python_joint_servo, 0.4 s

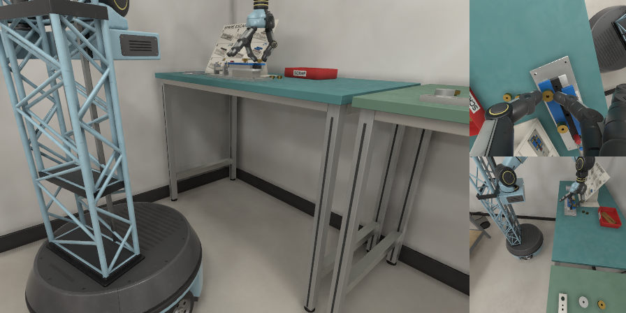R joints -24 51 -72 113 57 61 150, 592 -267 947, 0 -1 -100, -72 69 -1, 19, tips 0 -22 175, 30 123 158, 0 20 178, -30 123 159. Torso joints 480. Base. Camera -510 -825 951, 80 49 -35, 53 -85 1
arm.servo_j([-0.424, 0.898, -1.251, 1.973, 0.997, 1.072, 2.613])
arm.gripper.move(0.019)
arm.move_thumb(0.000, -0.022, 0.175)
arm.move_index(0.030, 0.123, 0.158)
arm.move_middle(0.000, 0.020, 0.178)
arm.move_ring(-0.030, 0.123, 0.159)
torso.move(0.480)
base.move(0.000, 0.000, 0.000)

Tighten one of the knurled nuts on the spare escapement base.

arm.servo_j([-0.424, 0.896, -1.250, 1.974, 0.994, 1.072, 2.604])
arm.gripper.move(0.017)
arm.move_thumb(0.000, -0.021, 0.175)
arm.move_index(0.030, 0.124, 0.158)
arm.move_middle(0.000, 0.019, 0.178)
arm.move_ring(-0.030, 0.124, 0.158)
